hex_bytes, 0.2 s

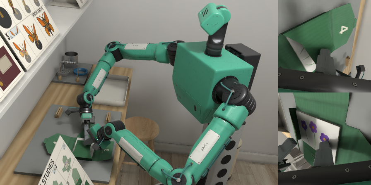R -164 1003 1307, 14 70 -70, -16 71 68, 0. L -155 963 1225, -63 69 35, -61 -72 33, 0. Base. Camera 1840, 5 48 88, 99 -10 0

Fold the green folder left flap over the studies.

800800800800800800FF480972984F7F27C384AFFF800800800
